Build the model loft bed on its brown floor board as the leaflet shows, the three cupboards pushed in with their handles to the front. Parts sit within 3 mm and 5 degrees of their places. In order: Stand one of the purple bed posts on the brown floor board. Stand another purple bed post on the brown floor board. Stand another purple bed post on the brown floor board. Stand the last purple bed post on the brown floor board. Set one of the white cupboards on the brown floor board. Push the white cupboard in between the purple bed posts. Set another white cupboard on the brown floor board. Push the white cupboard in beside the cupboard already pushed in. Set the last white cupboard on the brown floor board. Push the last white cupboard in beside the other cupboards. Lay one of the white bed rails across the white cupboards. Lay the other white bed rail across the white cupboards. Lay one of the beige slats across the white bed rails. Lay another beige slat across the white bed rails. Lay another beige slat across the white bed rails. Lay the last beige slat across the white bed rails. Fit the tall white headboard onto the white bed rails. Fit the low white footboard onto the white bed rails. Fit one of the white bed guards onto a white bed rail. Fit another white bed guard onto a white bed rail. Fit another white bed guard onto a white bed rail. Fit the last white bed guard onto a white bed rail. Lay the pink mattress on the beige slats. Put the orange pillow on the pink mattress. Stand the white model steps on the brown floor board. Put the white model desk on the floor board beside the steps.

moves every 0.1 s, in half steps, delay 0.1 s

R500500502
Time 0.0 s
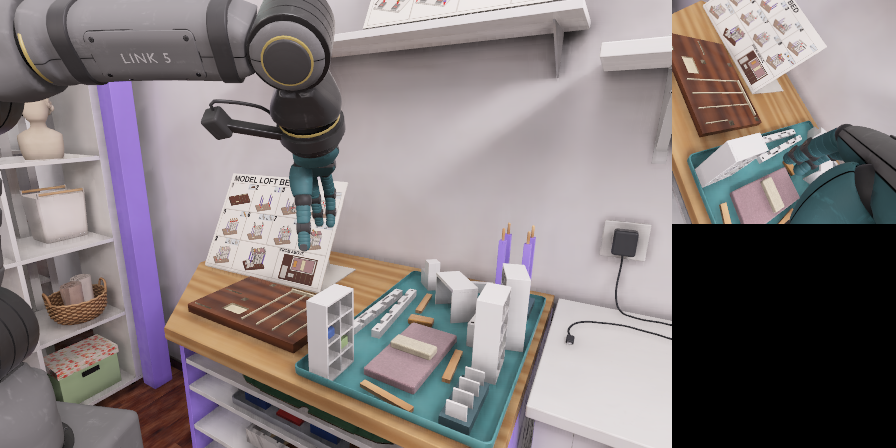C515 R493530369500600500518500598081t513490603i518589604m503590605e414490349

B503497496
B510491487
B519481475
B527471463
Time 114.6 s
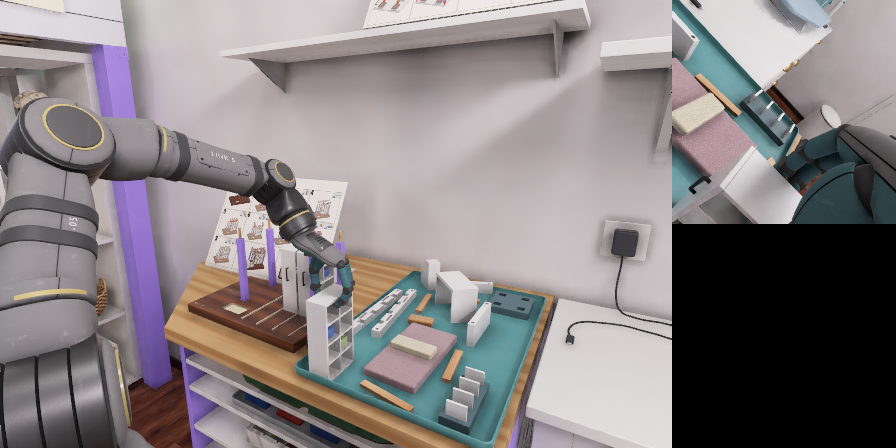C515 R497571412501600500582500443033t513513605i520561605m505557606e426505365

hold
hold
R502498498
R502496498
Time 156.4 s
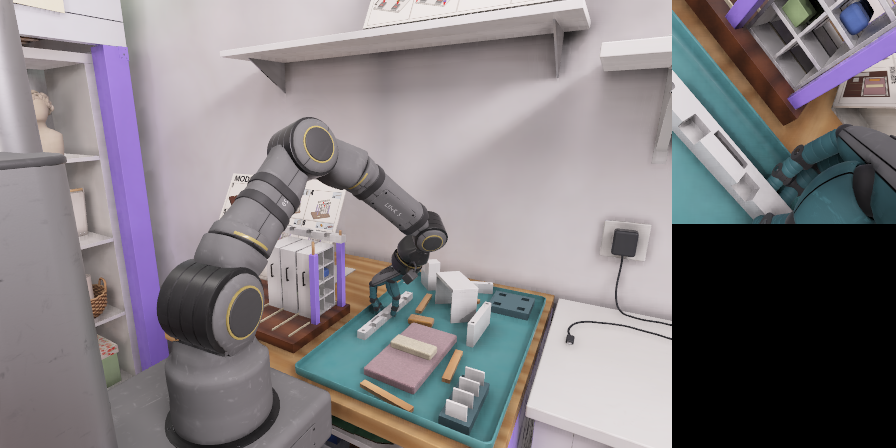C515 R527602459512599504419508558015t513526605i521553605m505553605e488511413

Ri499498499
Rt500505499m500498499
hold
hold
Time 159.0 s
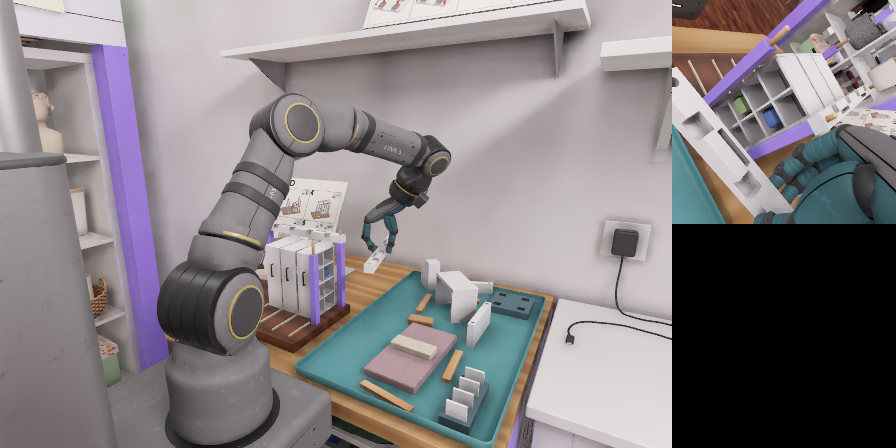C515 R523560460510599508404507528015t513526605i520554605m505554605e482502405

R451404500500452502500
R438432502500452502500
R429456501500452502500
R421478501500450502500
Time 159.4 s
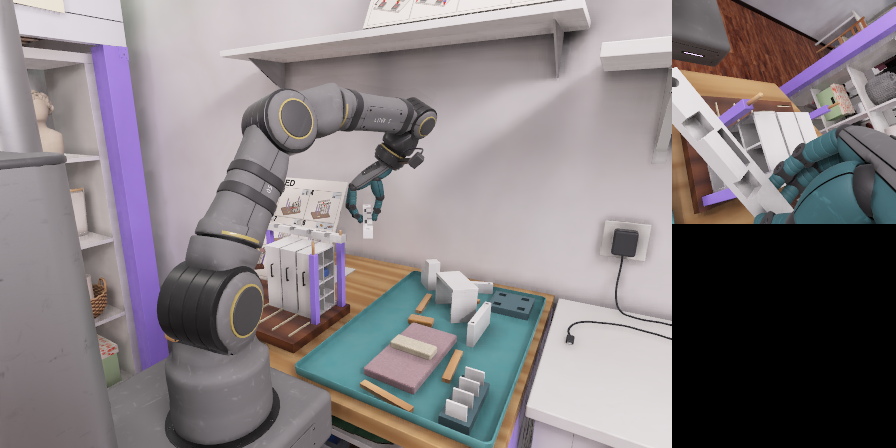C515 R515547460507599511400507503015t513526605i520554605m505554605e480501405

R417490501500450502500
R413496502500450502500
R413498500498452500500
R413500500498452500500
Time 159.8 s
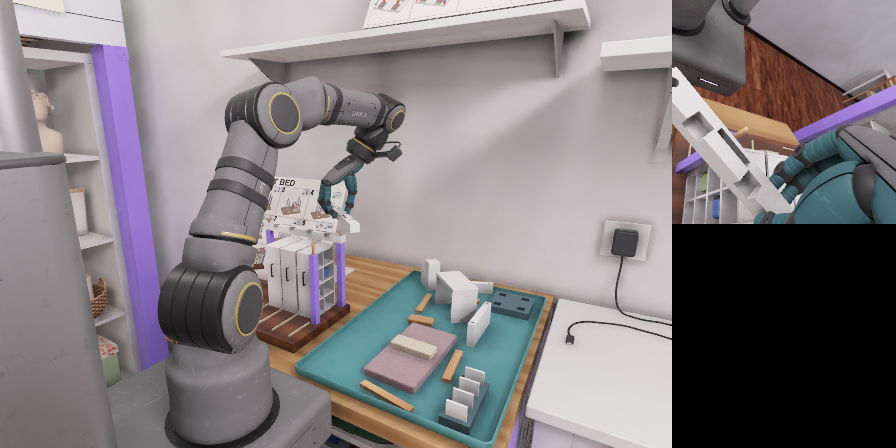C515 R500545460503599513404507474015t513526605i520554605m505554605e475498403

R413500500500452500500
R413500502500450502500
R413498502500450502500
R415498502500450502500
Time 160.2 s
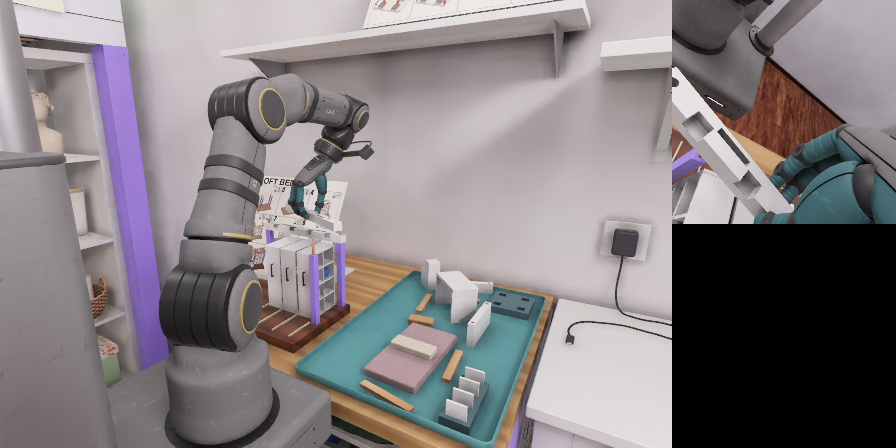C515 R485546460500599513415507448015t513526605i520554605m505554605e470496401

R419500501500452500500
R429504501500454500500
R441510501498458502500
R462526500498468502500
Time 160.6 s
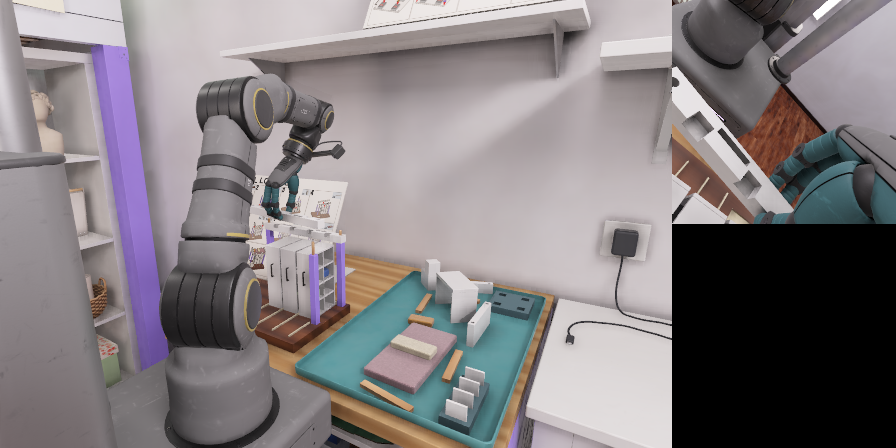C515 R470546460496599512436506424015t513526605i520554605m505554605e465496402

R480538499500480502500
R494534499
hold
hold
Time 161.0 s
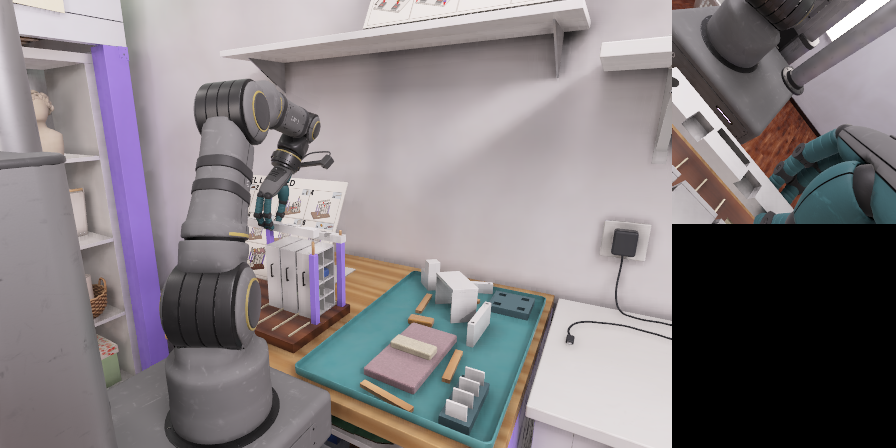C515 R467552460494599512442506418015t513526605i520554605m505554605e464496403

hold
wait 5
R502502500
R502506500
R502508500
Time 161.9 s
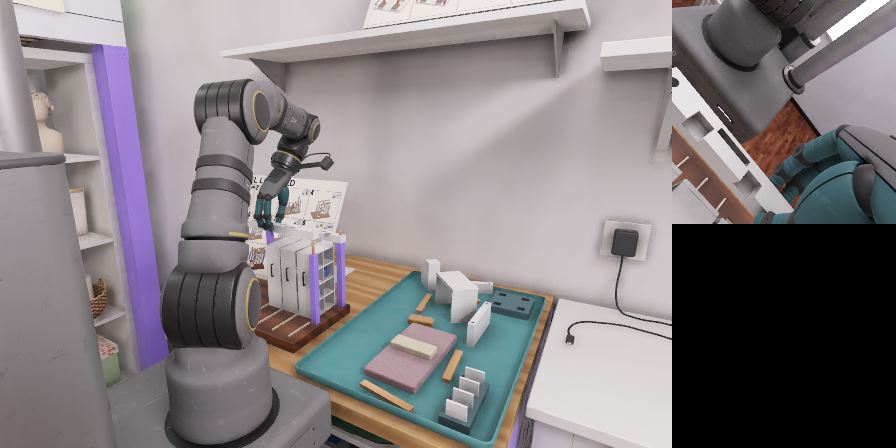C515 R467552460494599512442506419015t513526605i520554605m505554605e465496403

R502508500e492502503
R502510500
R500510500
R502508500
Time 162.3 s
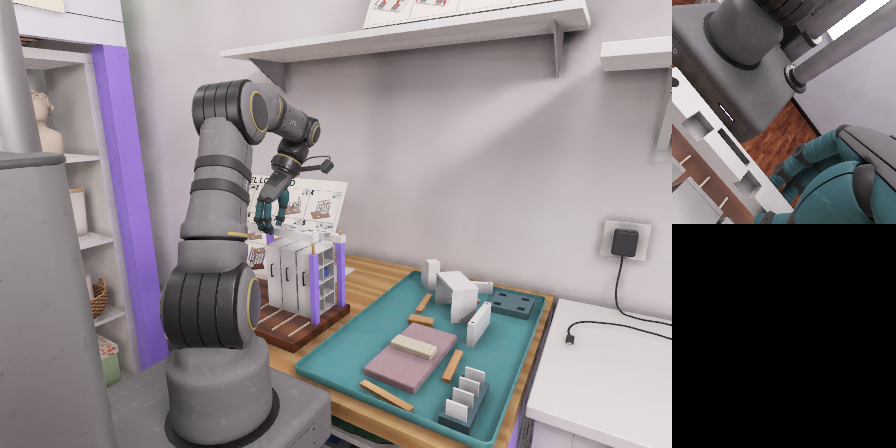C515 R467554461494599512442506419015t513526605i520554605m505554605e464497403

hold
hold
hold
R502506500
R502514500
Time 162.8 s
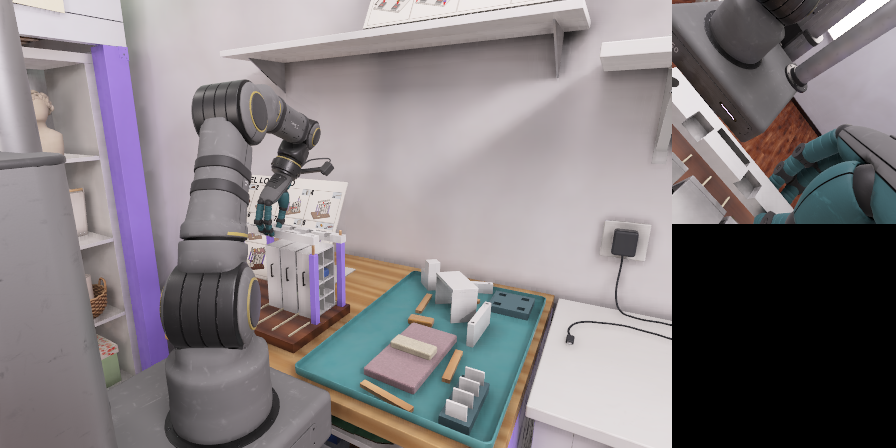C515 R467554461494599512442506419015t513526605i520554605m505554605e464497403

R502520498
R502522498
R502522498
R502520500t501504499i500499500
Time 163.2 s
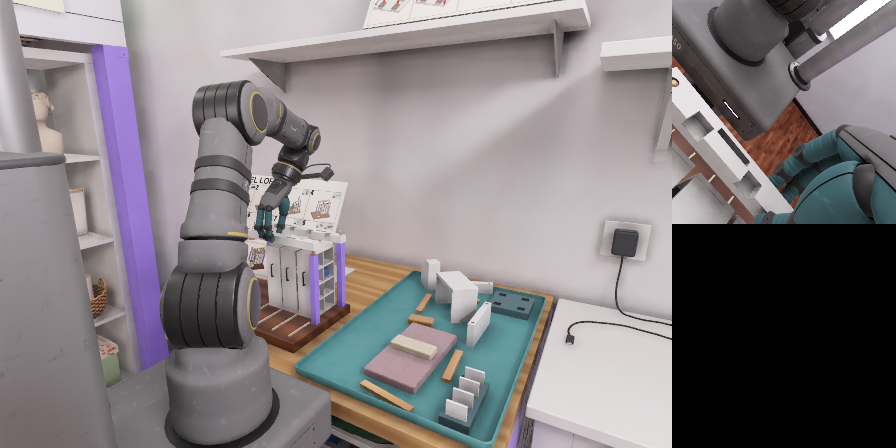C515 R467558460494599512442506418015t513526605i520554605m505554605e464497403

R500514500t500501500m500499500
Rt500499500i500501500m500501500
Rt500499500i500501500m500502500
R502500500t500498500i500502500m500502500
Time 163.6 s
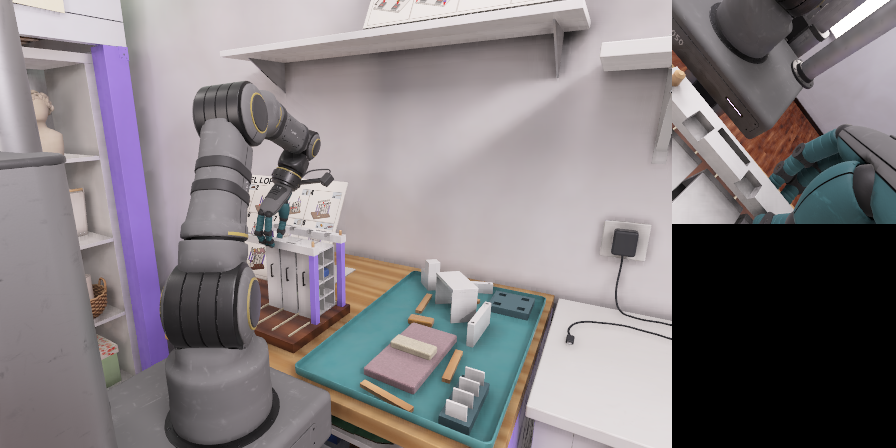C515 R467560460494599512442506419018t513525605i520555605m505555605e464497404

Rt500497500i500503500m500503500
Rt500494500i500505500m500505500
Ri500503500m500503500
Ri500502500m500502500
hold
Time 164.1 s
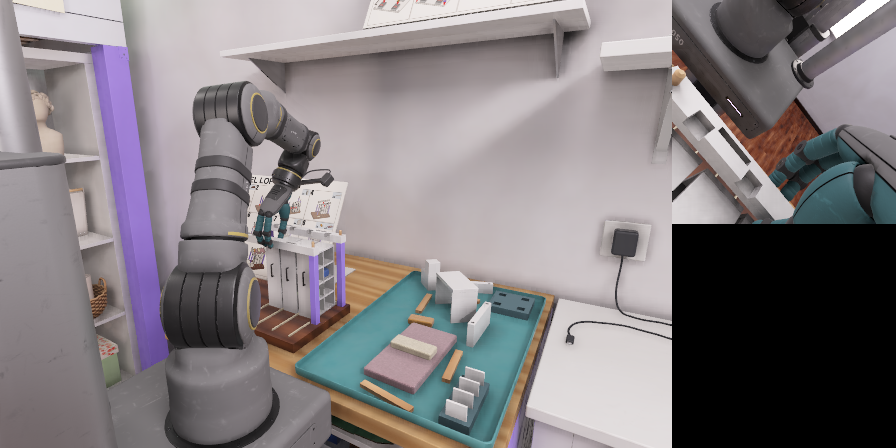C515 R467560460494599512442506419027t513520605i520559605m505559605e464497404

hold
hold
R506476501500504500500t500502500i500499500m500499500
R514452502500510498500
R533436503500522498500
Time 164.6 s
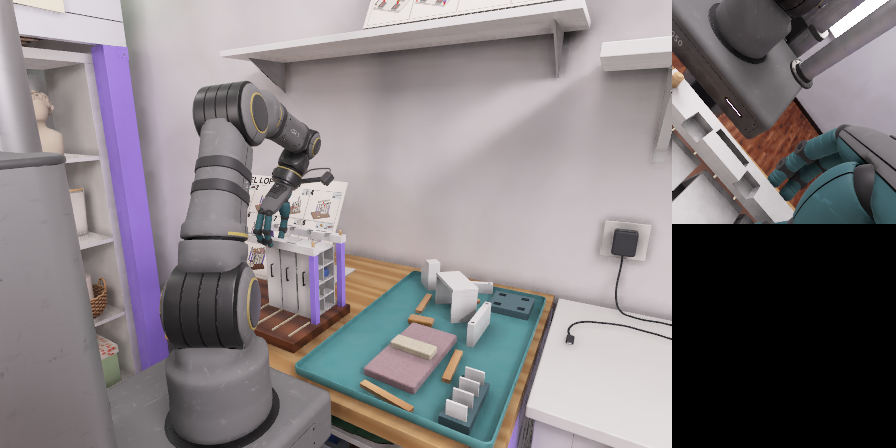C515 R467559461494599512441506419027t513520605i520559605m505559605e464497404

R549438502498534498500i500499500m500499500
R565452504498542500500
R572468507498546500500
R578484508498548500500
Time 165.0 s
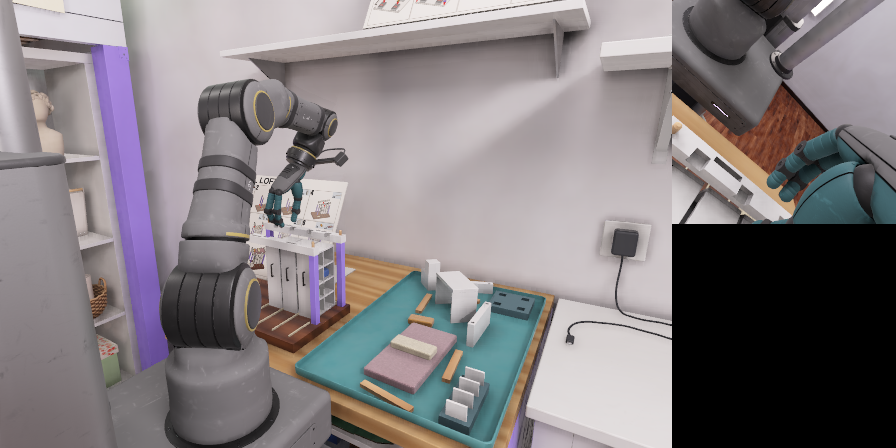C515 R477548461498599512425506435025t513521605i520558605m505558605e467497403

R580494507498548500500
R582498507498548500500
R582500507498548498500
R582500507498548498500
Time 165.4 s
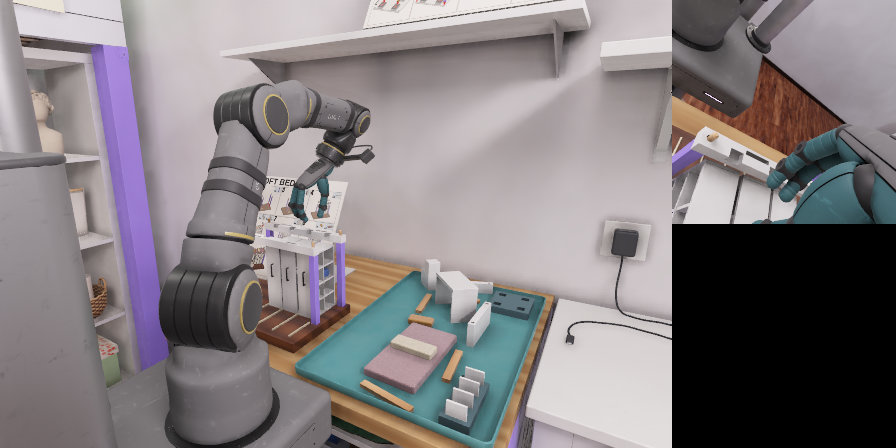C515 R491547463501599511409505459025t513521605i520558605m505558605e472499405

R582500507498548498500
R584506509498548500500
R586514508498548500500
R593534509498548500500
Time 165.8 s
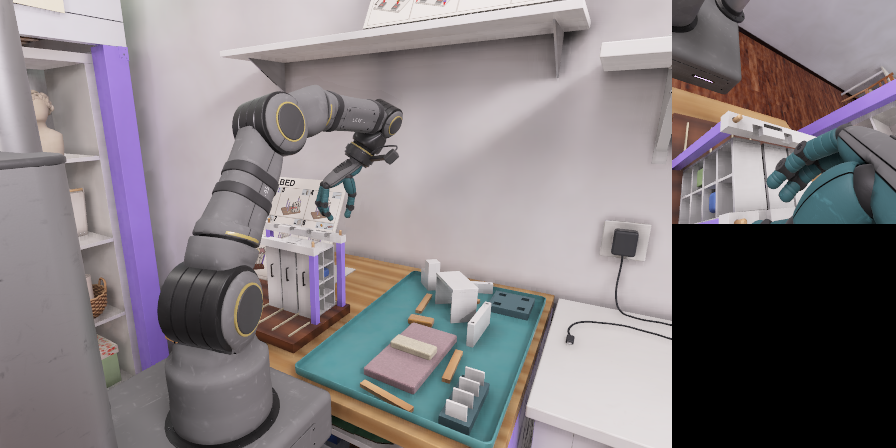C515 R505548464504600508401505486025t513521605i520558605m505558605e479502408

R599552508498548500500e542536524
R601574510500546500500
R601588508500542500500
R597596509500538500500
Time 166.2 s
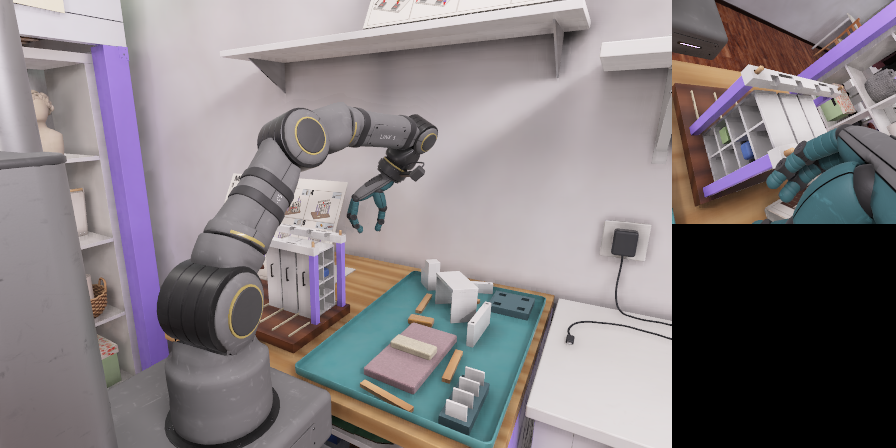C515 R522559466505600506401504513025t513521605i520558605m505558605e487509412

R595600509500534500500
R591602510500534500500
R588602508500534498500
R584602509500532500500
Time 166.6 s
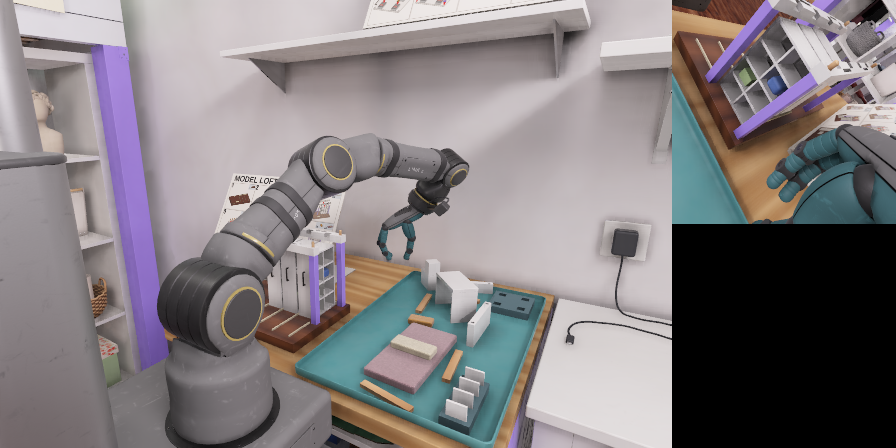C515 R537577467506600504406504533025t513521605i520558605m505558605e497521415

R578600508500528500500
R558592505500520500500
R535578502500512498500
R514552502
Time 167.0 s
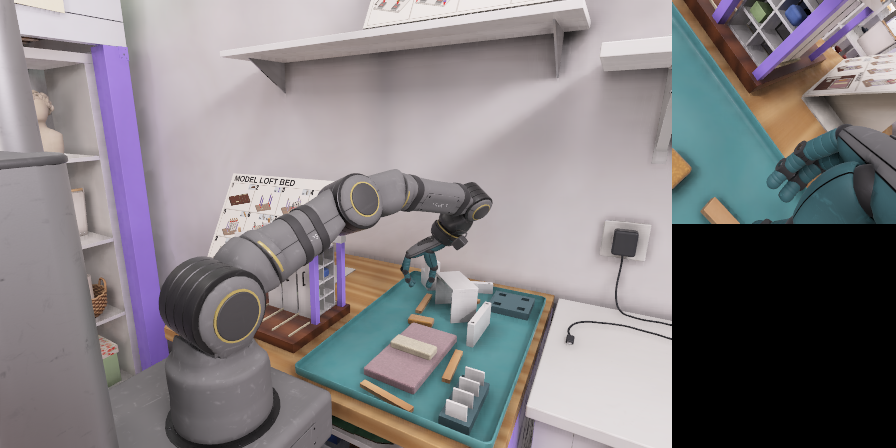C515 R548593468506600502411504545025t513521605i520558605m505558605e506535415

hold
hold
hold
hold
hold
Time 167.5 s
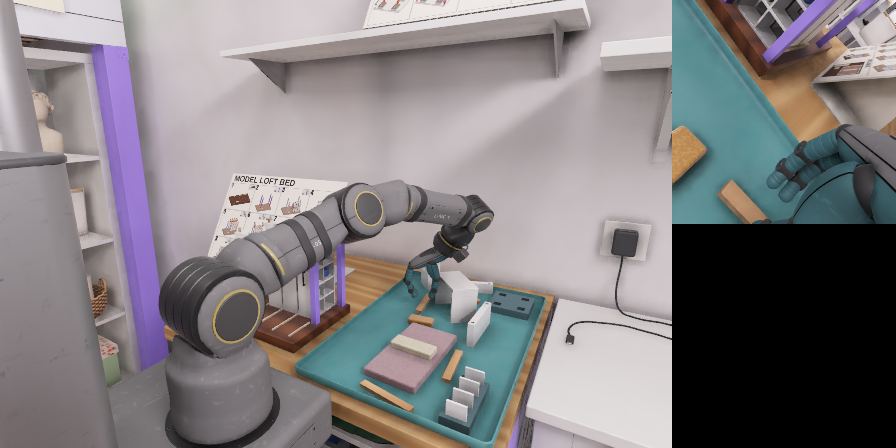C515 R549596468507600502411505546025t513521605i520558605m505558605e507536415

hold
hold
R498500500
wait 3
R500512500
R500526498
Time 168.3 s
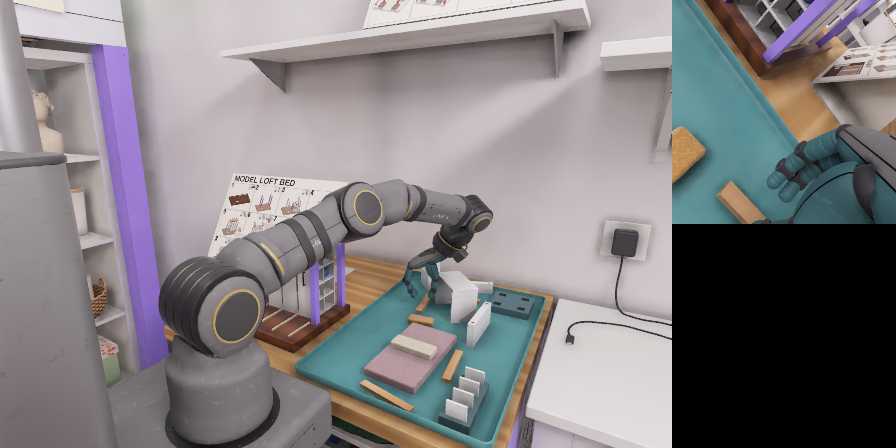C515 R548596469507600502411505546025t513521605i520558605m505558605e506536415

R500538498500502502500
R500536498
R500524500
R500512500
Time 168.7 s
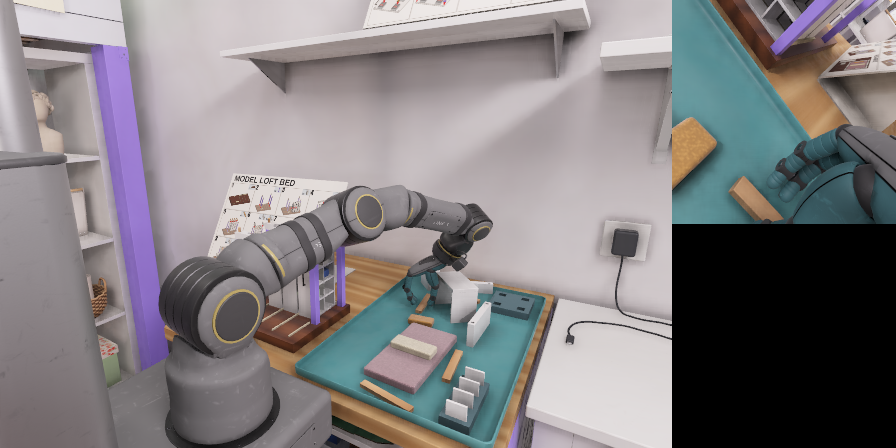C515 R548602468506600502412504547025t513521605i520558605m505558605e507538415

hold
Rt500504500i500497500m500497500
Rt500506500i500495500m500495500
Rm500495500
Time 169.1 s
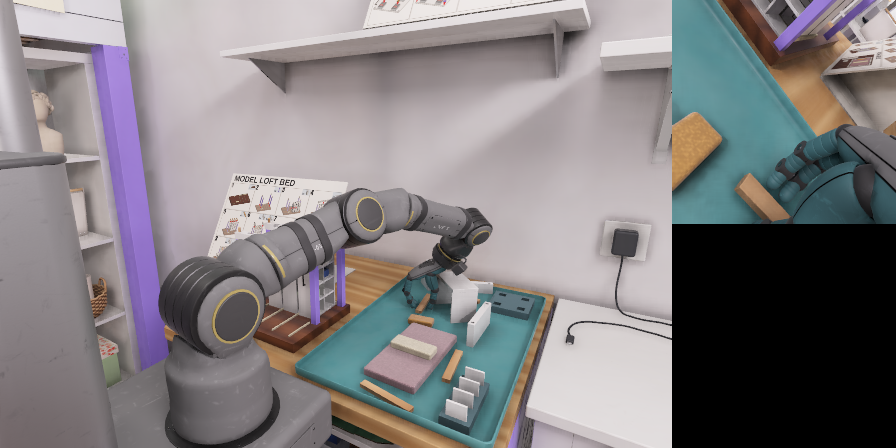C515 R548603468506600502412504547022t513523605i520557605m505557605e507539415

Rt500506500i500495500m500495500
Rt500506500i500495500m500495500
Rt500506500i500495500m500495500
Rt500503499i500499499m500499499
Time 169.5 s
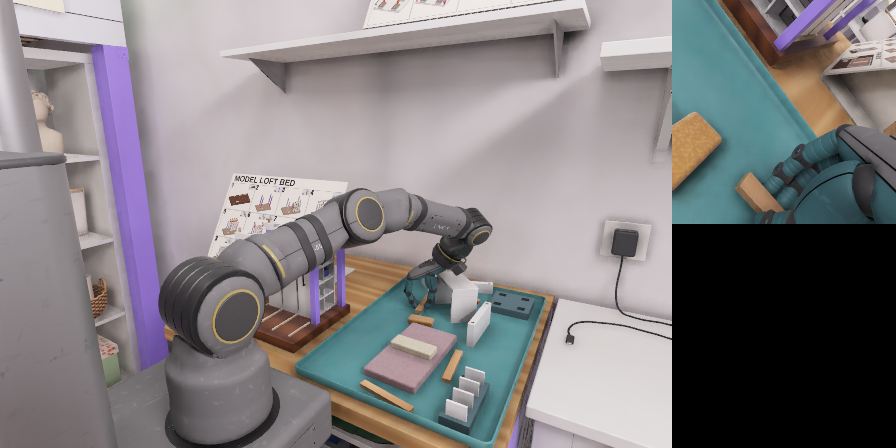C515 R548603468506600502412504547012t513528605i520552606m505552606e507539415

Rt500506498i499498499m500498499
hold
Rm500497499
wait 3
R500498500
R500496500
R500494500
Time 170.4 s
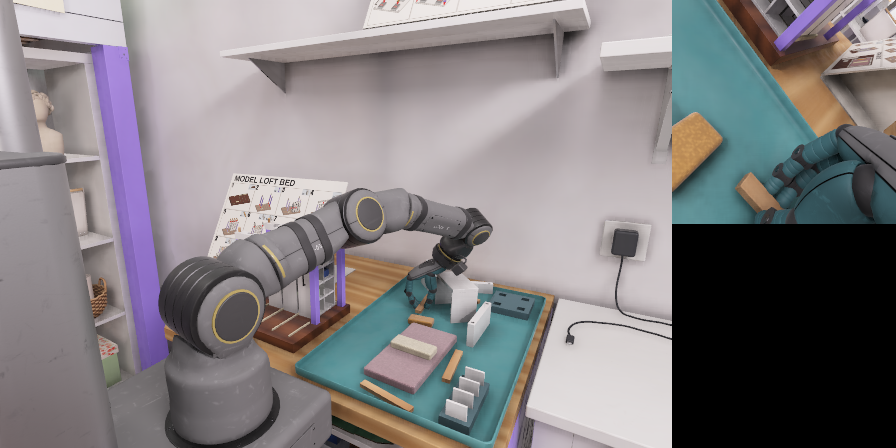C515 R548603468506600502412504547011t513528605i520552605m505552606e507538415

R500488500
R500482500
R500476500
R500472500
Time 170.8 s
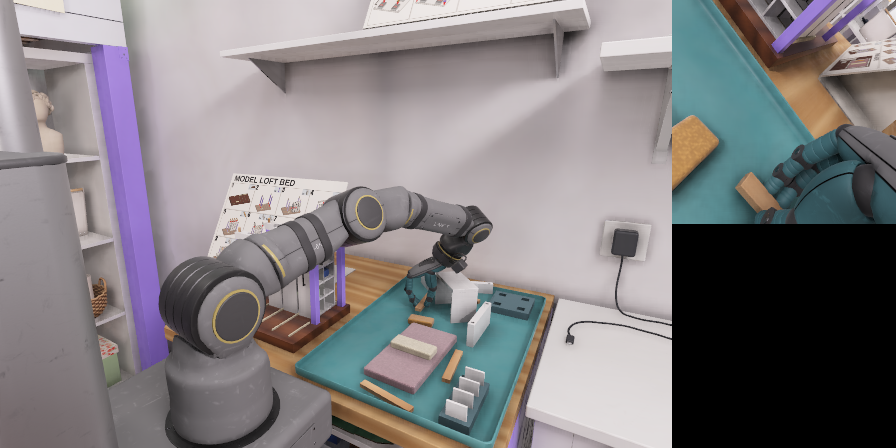C515 R548601468506600502412504547011t513529605i520552605m505552606e507537415

R500478500
hold
hold
hold
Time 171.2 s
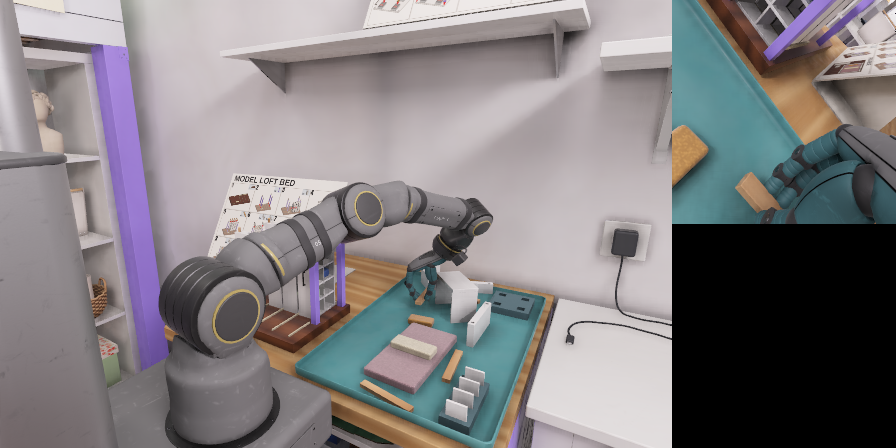C515 R548597468506600502412504547011t513529605i520552605m505552606e506536415

R484476501e479472507
R466452501
R444422505
R432406505500502500500
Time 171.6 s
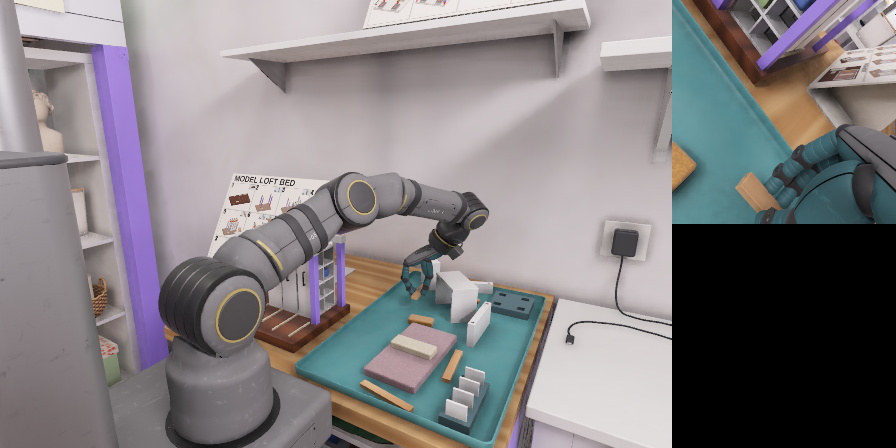C515 R544591469506600503412504547011t513529605i520552605m505552606e501528416

R422396507
R418390507500504500500
R418390507
R418388505
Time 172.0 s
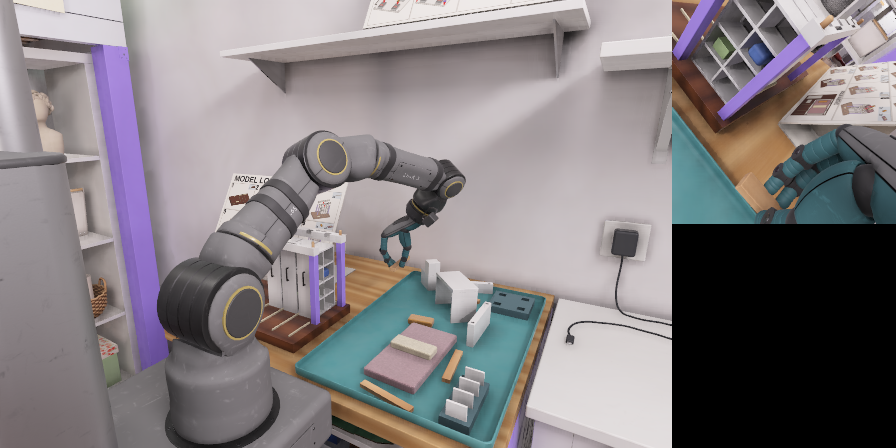C515 R532575470507600503413504548011t513529605i520552605m505552606e493516414

R418390505500502502500e438440469
R416390506
R412396508500502502500
R408402509500502500500
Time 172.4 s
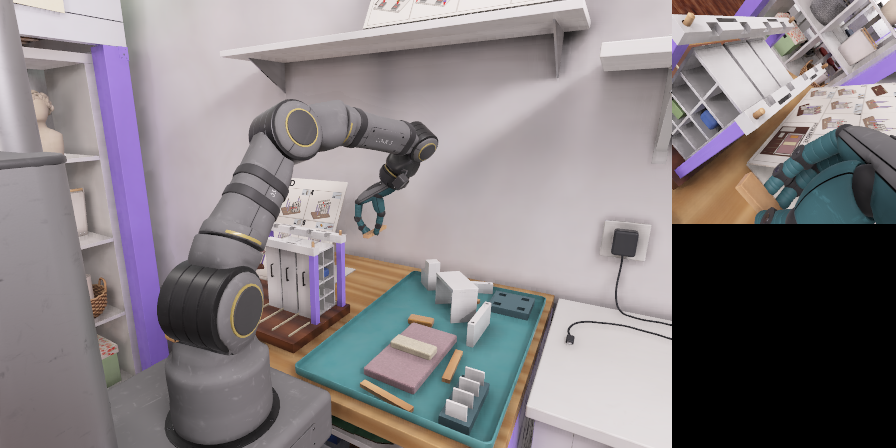C515 R516554471506600503413504549011t513529605i520552605m505552606e479502407

R396416509500504500500
R386432508
R376456510500504502500
R370478511500504502500
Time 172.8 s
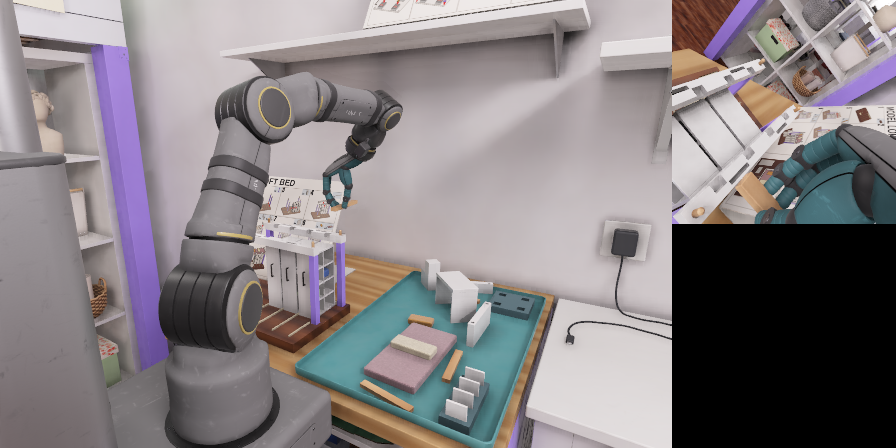C515 R497542473507600503414504551011t513529605i520552605m505552606e470495399

R366494512500504502500
R364500512500504500500
R364506512500504500500
R370516511
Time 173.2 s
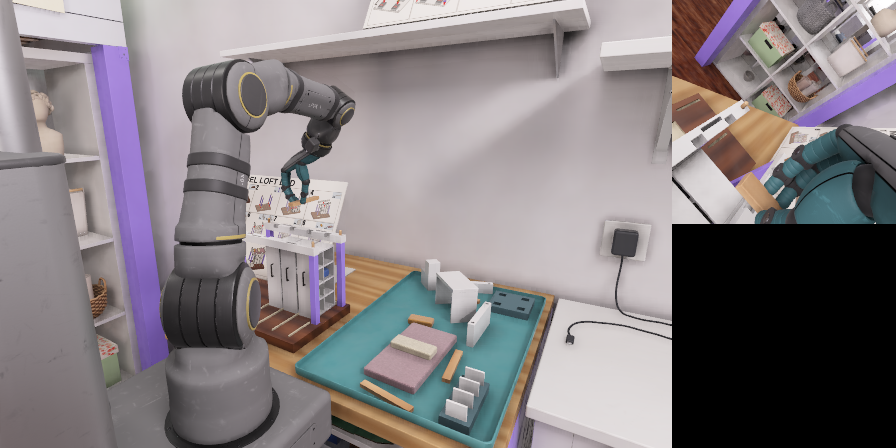C515 R473542475507600503416504554011t513529605i520552605m505552606e464491390

R388538510502504502500
R412558508
R444566505
R472560503
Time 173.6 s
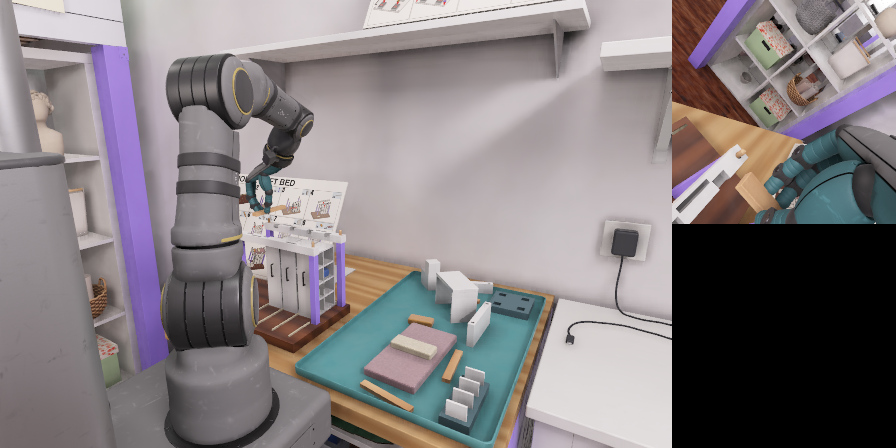C515 R457550477507600503417504555011t513529605i520552605m505552606e462490388

R490540500
hold
hold
hold
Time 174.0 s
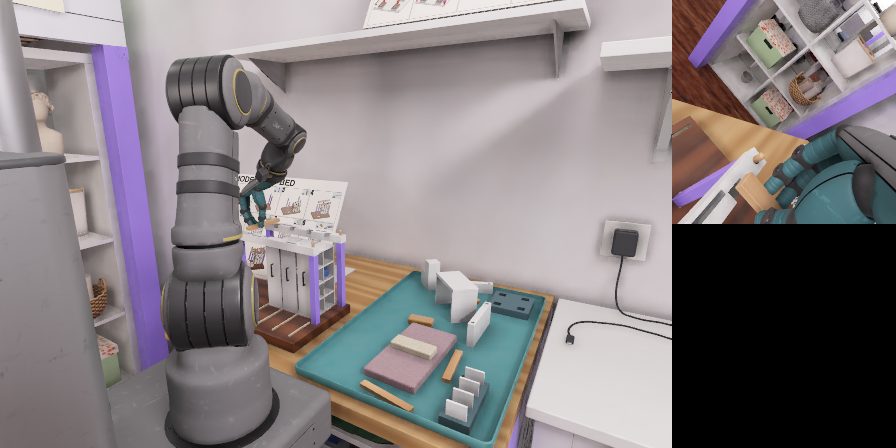C515 R455555477506600504417503555011t513529605i520552605m505552606e461490388

hold
hold
hold
R504500501
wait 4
R502502500
R502506498
